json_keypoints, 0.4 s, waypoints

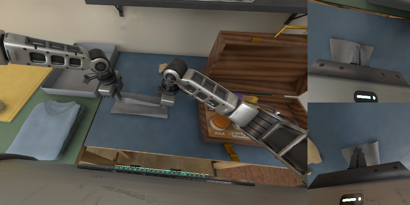R 390 -20 18, 1 8 -100, -100 9 0, 2. L 416 201 17, -1 -8 -100, 100 -9 0, 2. Base. Head 5 58. Camera 109 6 486, 53 5 -85, 9 -100 0
{"right": {"points": [389.2, -28.8, 138.1, 400.9, -20.7, 18.5, 379.1, -18.6, 18.5]}, "left": {"points": [416.4, 210.2, 136.5, 426.7, 200.1, 16.8, 404.5, 202.1, 16.8]}, "base": [0.0, 0.0, 0.000], "head": [0.087, 1.011]}

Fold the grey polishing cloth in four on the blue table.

{"right": {"points": [389.0, -27.6, 134.3, 399.9, -20.4, 14.6, 380.0, -18.6, 14.6]}, "left": {"points": [417.0, 210.2, 134.1, 428.8, 201.2, 14.4, 403.7, 203.2, 14.4]}, "base": [0.1, 0.0, 0.000]}
